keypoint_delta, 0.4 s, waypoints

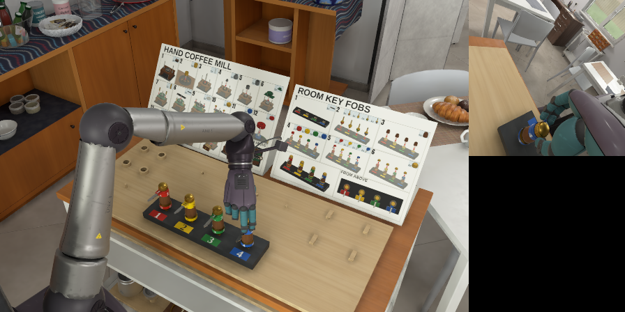R 19 837 814, -1 100 0, 2 0 -100, 28, tips 14 25 124, 24 67 125, 6 68 125, -10 41 58, -22 40 53. Base. Camera 1783, -1 61 79, 100 1 0

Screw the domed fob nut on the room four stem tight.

R500500501456500476546500522t501500500i500502501m500501501r500500505l501499506 B500500500
